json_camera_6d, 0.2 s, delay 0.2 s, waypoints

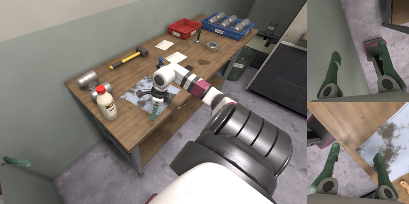R 2 36 695, -18 62 76, 10 -76 64, 92. L -517 264 508, 0 64 77, 69 -55 46, 100. Camera 626, 0 -64 -77
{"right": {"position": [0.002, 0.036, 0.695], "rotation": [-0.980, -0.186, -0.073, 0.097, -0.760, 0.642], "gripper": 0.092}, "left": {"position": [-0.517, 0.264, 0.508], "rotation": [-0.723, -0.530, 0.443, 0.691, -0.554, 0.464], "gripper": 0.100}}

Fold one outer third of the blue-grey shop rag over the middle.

{"right": {"position": [0.002, 0.055, 0.718], "rotation": [-0.980, -0.185, -0.076, 0.094, -0.762, 0.640], "gripper": 0.039}, "left": {"position": [-0.517, 0.264, 0.508], "rotation": [-0.723, -0.530, 0.443, 0.691, -0.555, 0.464], "gripper": 0.100}}
